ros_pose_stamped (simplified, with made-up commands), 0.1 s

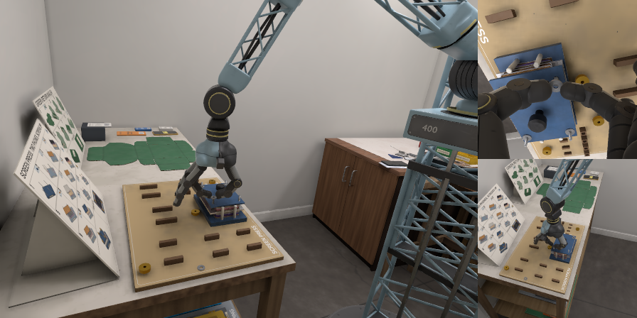R 608 -400 89, 0 0 -100, 88 -47 0, 9, tips 0 -19 158, 30 101 173, 0 14 160, -30 100 174. Camera 1022 241 472, -58 -75 -32, -81 58 9
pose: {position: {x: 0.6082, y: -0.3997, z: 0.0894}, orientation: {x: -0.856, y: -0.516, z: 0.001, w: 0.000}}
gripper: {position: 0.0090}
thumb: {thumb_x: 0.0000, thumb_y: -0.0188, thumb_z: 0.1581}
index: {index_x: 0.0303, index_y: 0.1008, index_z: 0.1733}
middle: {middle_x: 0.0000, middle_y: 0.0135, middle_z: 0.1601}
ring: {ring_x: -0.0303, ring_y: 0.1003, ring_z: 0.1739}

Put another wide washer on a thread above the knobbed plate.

pose: {position: {x: 0.6083, y: -0.3998, z: 0.0842}, orientation: {x: -0.856, y: -0.516, z: 0.001, w: 0.000}}
gripper: {position: 0.0000}
thumb: {thumb_x: 0.0000, thumb_y: -0.0149, thumb_z: 0.1560}
index: {index_x: 0.0303, index_y: 0.1004, index_z: 0.1735}
middle: {middle_x: 0.0000, middle_y: 0.0077, middle_z: 0.1572}
ring: {ring_x: -0.0303, ring_y: 0.1006, ring_z: 0.1738}
